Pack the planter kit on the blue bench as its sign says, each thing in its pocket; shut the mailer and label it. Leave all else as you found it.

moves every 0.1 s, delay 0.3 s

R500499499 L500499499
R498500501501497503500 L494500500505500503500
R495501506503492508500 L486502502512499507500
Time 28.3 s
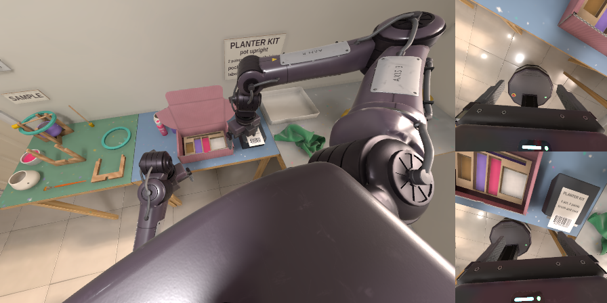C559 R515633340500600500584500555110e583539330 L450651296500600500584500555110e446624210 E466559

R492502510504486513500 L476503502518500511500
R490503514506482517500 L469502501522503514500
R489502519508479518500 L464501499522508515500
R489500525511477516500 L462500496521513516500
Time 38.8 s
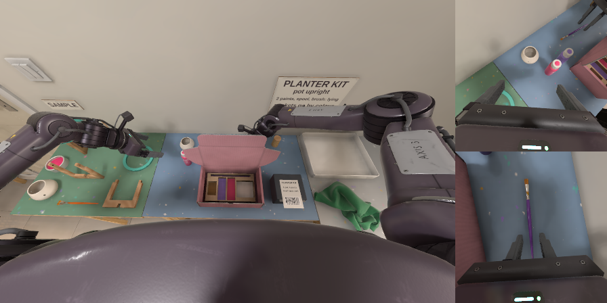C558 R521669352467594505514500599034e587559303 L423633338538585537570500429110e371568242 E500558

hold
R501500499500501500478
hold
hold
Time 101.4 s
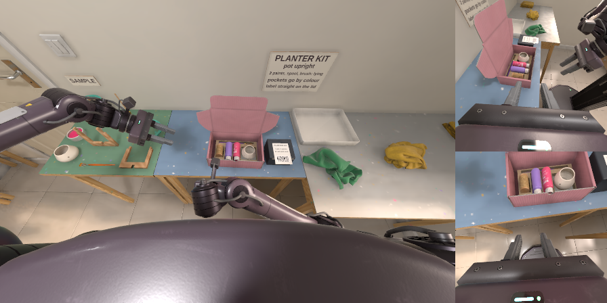C558 R489642300504587549600500492039e568621254 L450613334582557502502501400040e373550260 E500558

hold
R511499506502495501500 L500500505498505503500
R522499515503490502500 L499501512496510505500
R533500523505486503500 L503501519495514504500
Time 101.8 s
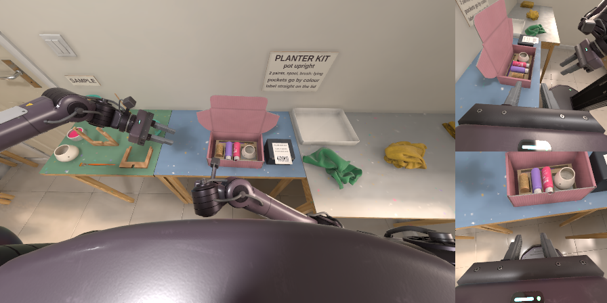C558 R489642301504587549600500492039e568621254 L450614334582557502502500400040e373550260 E500558

R538499526506483504500 L505501523494516501500
R536497524507483504500 L507500525494515496500
R532497520507484504500 L509500527495512490500
R531497518506484504500e567432521 L512502532498506485500
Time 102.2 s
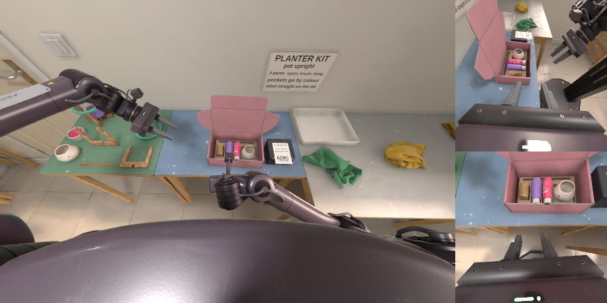C558 R500642308492584554600503509039e581618254 L450614341578561485486494401040e379547274 E500558

R533497519507484504500e557433499 L515504538500500482500
R535495520508484505500 L515507541502492486500
R536494521509483505500 L513511541504485492500
R536493521510482505500 L508512535504484499500
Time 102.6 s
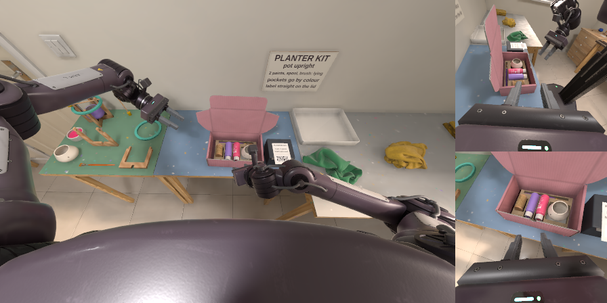C558 R514641317474577558594506534039e609596260 L454615355584545470470492405040e399546296 E500558

R536492522510482506500 L505511526503486504500
R536491523509481506500 L504508516502491504500
R535490524508481506500 L503505507501495503500
R534487526508481506500 L502502502
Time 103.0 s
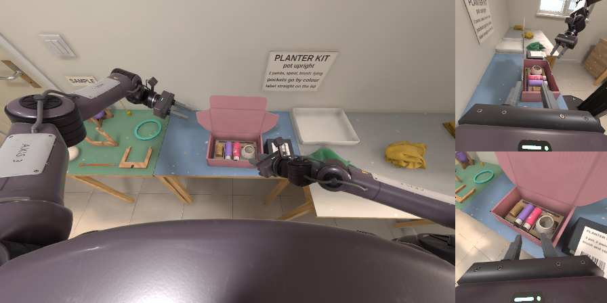C558 R530638328453567558581506559039e626573250 L459620372591539488487499401040e409559302 E500558

R533486526508480506500 L500500499
R531484528507479506500 L500499498
R529484530505479506500
R525484532504481505500
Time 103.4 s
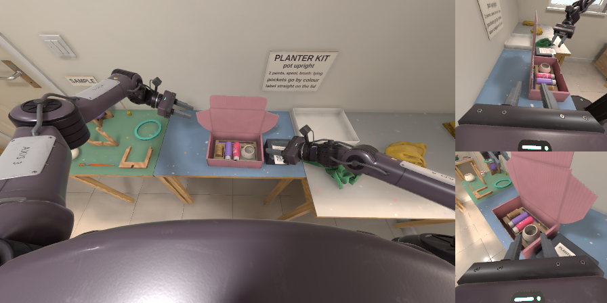C558 R546633339432555549560503580039e629562245 L460622375590542494494500400040e409561302 E500558

R520485530503482504500
R514487527501484503500
R510488525500486502500
R506491521500489501500
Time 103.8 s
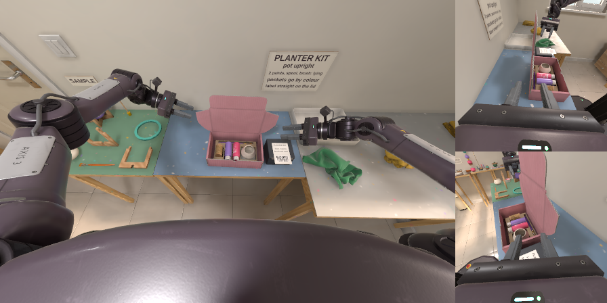C558 R559627353416545529533500595039e626568255 L460622375590542495494500400040e409561302 E500558

R503493518500491500500e467479550
R500496513500493500500e469481540
R498496510501495499500e472488531
R496499506
